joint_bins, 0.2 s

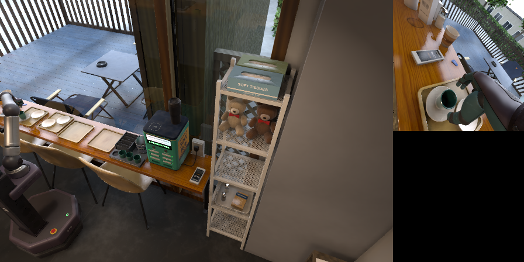R joints -21 41 42 70 -45 45 30, 519 469 111, 0 0 -100, 77 64 0, 66, tips 14 6 124, 24 87 125, 6 88 125, -10 40 66, -22 39 60. Torso joints 469. Base. Camera -526 -1589 1474, 68 27 -68, 37 -93 0

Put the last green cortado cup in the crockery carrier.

124 133 122 133 123 119 135 177 128 128 128 128 128 128 128 128 128 128 128 128 128 128 128 128 128 128 128
